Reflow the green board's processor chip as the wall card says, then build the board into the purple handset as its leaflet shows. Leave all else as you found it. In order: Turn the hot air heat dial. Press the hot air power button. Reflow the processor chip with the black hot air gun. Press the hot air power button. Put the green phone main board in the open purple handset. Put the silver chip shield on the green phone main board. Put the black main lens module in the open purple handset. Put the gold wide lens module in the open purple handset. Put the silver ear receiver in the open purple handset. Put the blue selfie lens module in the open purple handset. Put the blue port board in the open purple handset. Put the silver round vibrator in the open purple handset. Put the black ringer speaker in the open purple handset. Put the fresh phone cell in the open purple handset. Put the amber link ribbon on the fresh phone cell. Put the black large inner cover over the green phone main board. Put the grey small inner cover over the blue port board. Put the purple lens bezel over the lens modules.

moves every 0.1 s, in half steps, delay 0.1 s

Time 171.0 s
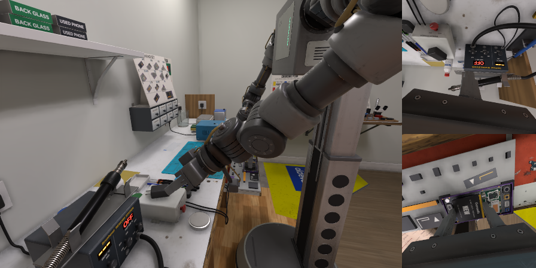C518 R565627491500600500521500598061e578543553 L477572353427566516467487406000e557485301

hold
R501510497
R503516497
R503518497
R502514499
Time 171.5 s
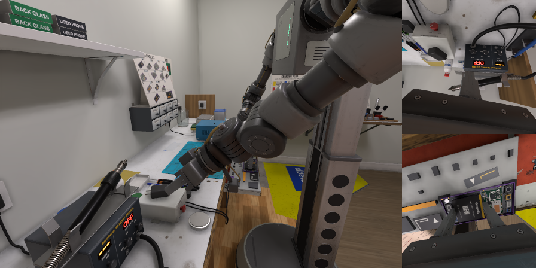C518 R565629490500600500521500598061e578543553 L477572353427566517467487406000e557485301

R500508500
R500504500498502501500
hold
R500502500500500500500
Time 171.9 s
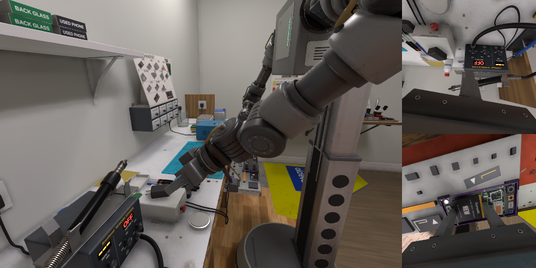C518 R566630490500600499522501598061e579543553 L477572353427566517467487406000e557485301

hold
hold
hold
R500502500500500500510
R501502502500500500505
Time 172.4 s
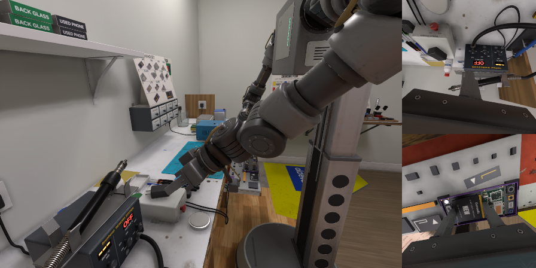C518 R565630490500600500522500598061e578543553 L477572353427566517467487406000e557485301

hold
hold
hold
hold
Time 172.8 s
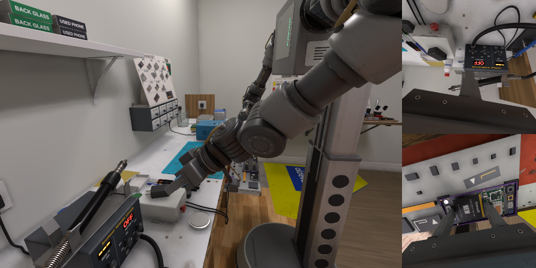C518 R565630490500600500522500598066e579543553 L477572353427566517467487406000e557485301

R500502500
R500498500
R500494500
R500488500
R500486500
R500488500
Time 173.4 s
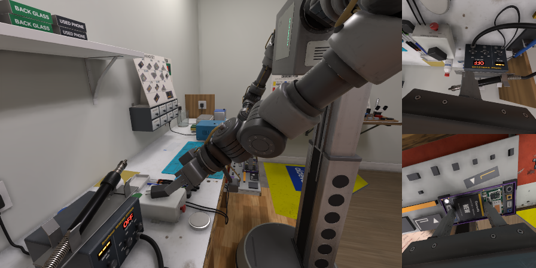C518 R565628490500600500521500598066e579543553 L477572353427566517467487406000e557485301

R500494500
hold
hold
hold
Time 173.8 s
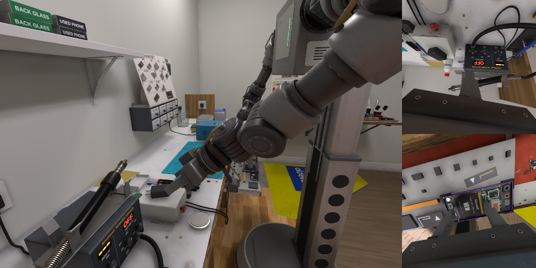C518 R565626490500600500522500598066e579543553 L477572353427566517467487406000e557485301

R497500492500484500460
R492498484500466500460
R484494472500442500460
R479492463500422500468
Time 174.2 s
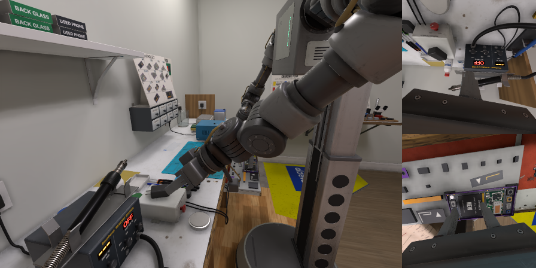C518 R564625487500600500499500600036e574543550 L477572353427566516467487406000e557485301

R477492457500410500500e439492451
R475496454502406499500
R473500448500408500500
R470504443500408500500
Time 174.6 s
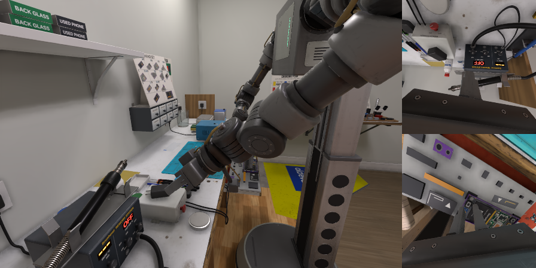C518 R559624478500600500439500580019e561541539 L477572353427566516467487406000e557485301

R468508439499408498500
R468508439499412498500
R473506452500432500500
R483504468500452500500
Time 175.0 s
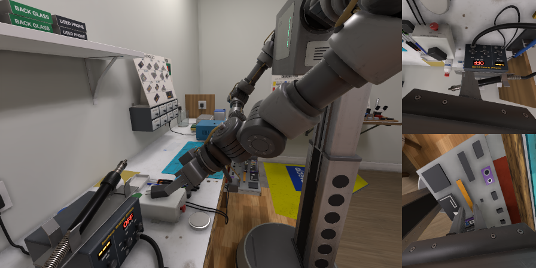C518 R553625466500600500405500531019e549536526 L477572352427566516467487406000e557485301

R493504486500478500500
hold
hold
hold
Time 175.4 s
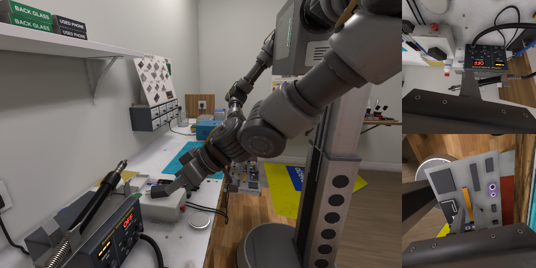C518 R552625464500600500402500522019e548535523 L477572353427566516467487406000e557485301

hold
hold
hold
hold
R500510500
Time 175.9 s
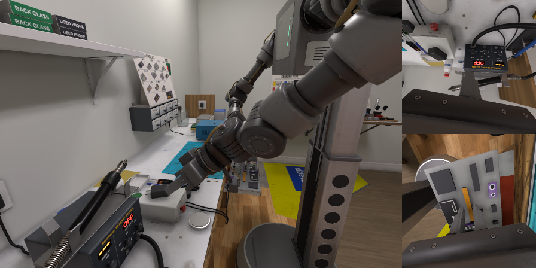C518 R552625464500600500402500522019e548535523 L477572353427566517467487406000e557485301

R500518500
R500520500
R500518500
R500514500
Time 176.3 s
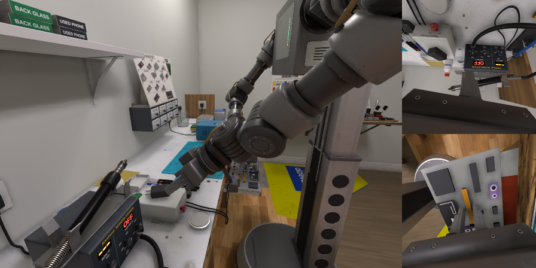C518 R552629464500600500403500522019e549536523 L477572353427566517467487406000e557485301

R501512502
hold
hold
hold
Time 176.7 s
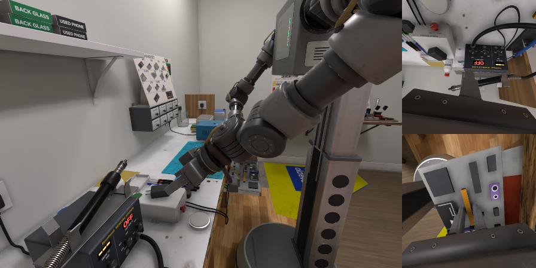C518 R552630464500600500403500522019e549536522 L477572353427566517467487406000e557485301

R500502500500498500490
hold
hold
R500502500498500501497
hold
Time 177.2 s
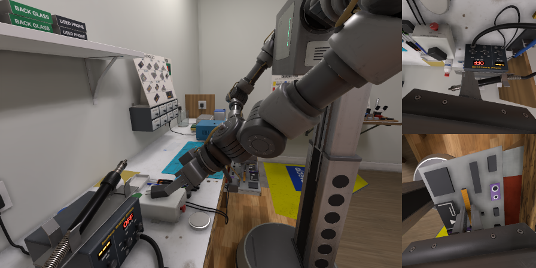C518 R552630464500600500402500521010e549536523 L477572353427566517467487406000e557485301

hold
R500490500
R505478507
R528476537
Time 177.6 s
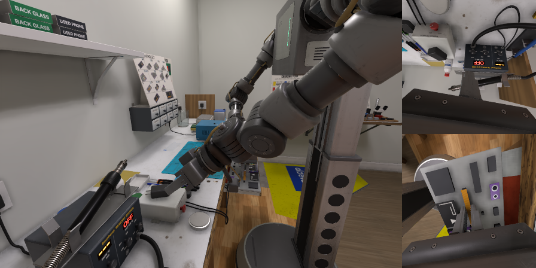C518 R552627464500600499402500521010e548536524 L477572353427566517467487406000e557485301

R553482575502502499500
R572490602
R575498607
R562512588
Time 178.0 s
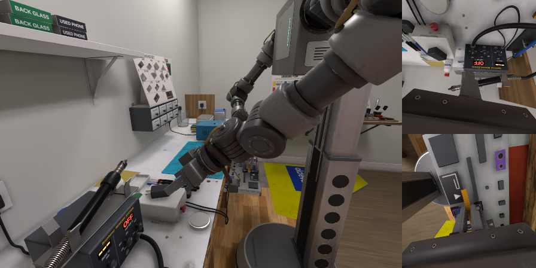C518 R564624482500600500403500522010e554535542 L477572353427566517467487406000e557485301

R542520555
R520516527
Re513502512
hold
